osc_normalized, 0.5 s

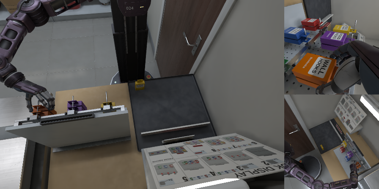R 576 -457 1178, 73 -3 -68, 3 100 -1, 62, tips 13 2 105, 18 77 106, 3 77 106, -11 77 102, -23 78 91. Base. Camera 887 -150 1768, -44 13 -89, 21 98 4

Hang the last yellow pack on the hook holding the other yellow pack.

[-0.335, 0.060, 0.194, 0.002, 0.014, 0.011, -0.54, 0.000, 0.000, 0.000, 0.000, 0.000, 0.000, 0.000, 0.000, 0.000, 0.000, 0.000, 0.000, 0.000, 0.000, 0.000, 0.000, 0.000, 0.000]
